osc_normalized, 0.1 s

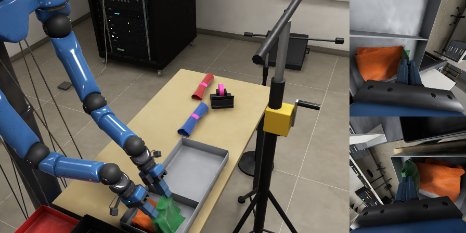R 705 -147 105, 63 11 -77, -78 1 -63, 3. L 701 -44 104, 57 -7 -82, 82 -1 57, 7. Base. Camera 1206 -812 1165, -40 69 -60, 89 46 -6

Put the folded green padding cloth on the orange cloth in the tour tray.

[-0.023, -0.005, -0.021, 0.000, 0.000, 0.000, 1.00, -0.024, -0.004, -0.020, 0.000, 0.000, 0.000, 0.89, 0.000, 0.000, 0.000]
